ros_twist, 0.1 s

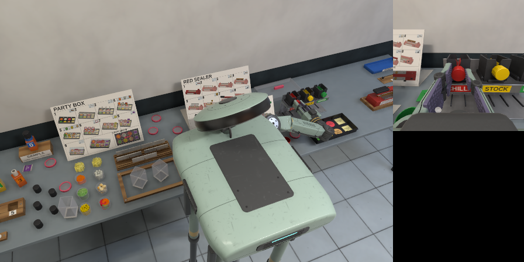R 552 -669 923, 100 1 0, 1 -100 0, 28. Base. Camera -503 360 2107, 65 -25 -72, -35 -94 0

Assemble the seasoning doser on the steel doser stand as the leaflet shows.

twist: {linear: {x: 0.011, y: -0.006, z: -0.001}, angular: {x: 0.00, y: 0.00, z: 0.00}}
gripper: {position: 0.019}
cmd_vel: {linear: {x: 0.000, y: 0.000}, angular: {z: 0.00}}
